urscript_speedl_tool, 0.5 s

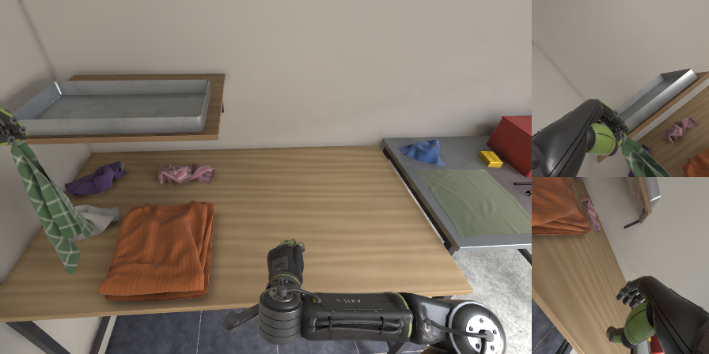R 69 590 361, 42 84 35, -26 -26 93, 50, tips 15 14 125, 21 79 126, 4 79 126, -13 79 122, -28 81 109. L -482 307 470, 4 82 57, -6 57 -82, 0, tips 16 -51 119, 23 -55 125, 4 -57 126, -13 -51 122, -28 -53 109. Base. Camera 777, 1 65 76, 100 -1 0

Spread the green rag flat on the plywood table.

speedl(in_tool([-0.017, 0.000, 0.007, 0.03, 0.20, -0.01]), a=5) # right
rq_move(122) # right
set_thumb([0.000, 0.000, 0.000]) # right
set_index([0.000, 0.000, 0.000]) # right
set_middle([0.000, 0.000, 0.000]) # right
set_ring([0.000, 0.000, 0.000]) # right
set_little([0.000, 0.000, 0.000]) # right
speedl(in_tool([0.018, -0.019, -0.040, 0.02, 0.01, 0.01]), a=5) # left
rq_move(255) # left
set_thumb([0.000, 0.000, 0.000]) # left
set_index([0.000, 0.000, 0.000]) # left
set_middle([0.000, 0.000, 0.000]) # left
set_ring([0.000, 0.000, 0.000]) # left
set_little([0.000, 0.000, 0.000]) # left
set_base([0.000, 0.000, 0.000])
